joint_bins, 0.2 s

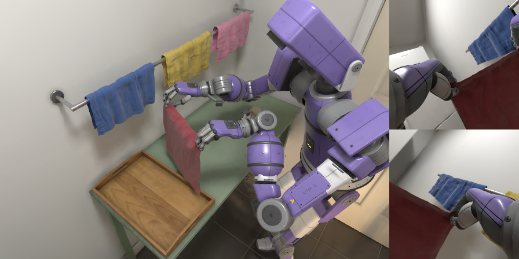R joints 30 45 -6 137 3 -60 44, 521 -259 340, 74 -4 -67, 67 -4 74, 0, tips 14 43 122, 21 53 125, 4 57 124, -12 52 121. L joints 66 11 -70 134 -35 -108 60, 449 -29 340, 75 -1 -67, -67 -8 -74, 0, tips 16 -41 122, 21 -52 125, 4 -53 124, -12 -48 121. Torso joints 483. Base. Camera 586 582 972, -14 -72 -68, -98 21 -2

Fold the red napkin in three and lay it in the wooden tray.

127 128 129 129 128 128 128 0 128 128 128 128 128 128 128 128 128 128 128 128 128 127 127 128 127 127 128 1 128 128 128 128 128 128 128 128 128 128 128 128 128 130 121 138
